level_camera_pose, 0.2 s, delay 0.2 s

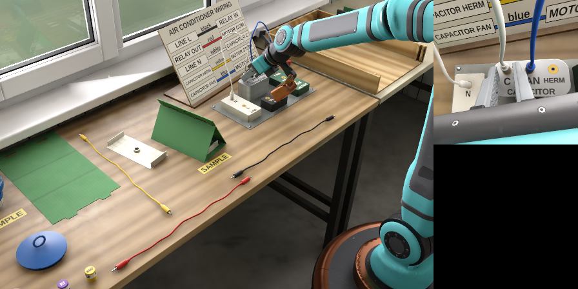R 101 800 1440, -54 74 40, 59 -1 81, 21. Base. Camera 885, 0 60 80, 100 0 0
R525700610446574540559499581021 B500500500

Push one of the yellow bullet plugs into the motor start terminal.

R532688603446577535553499585021
